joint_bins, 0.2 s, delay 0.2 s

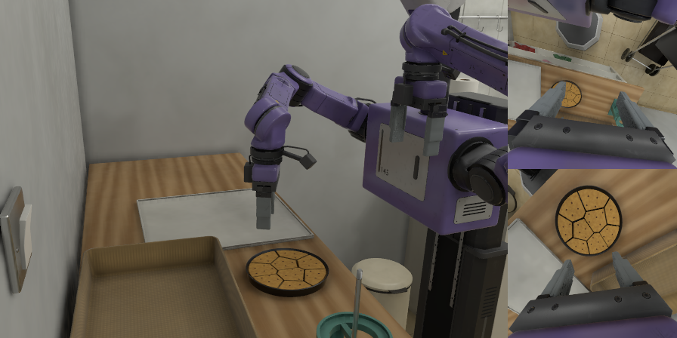R joints 118 1 71 70 91 101 -122, 511 61 141, 1 0 -100, 46 89 0, 71. L joints 156 61 79 125 91 140 -164, 260 200 318, 0 0 -100, 0 100 0, 94. Torso joints 688. Base. Camera 866 954 566, -33 -89 -32, -94 34 1

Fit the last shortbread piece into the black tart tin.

done
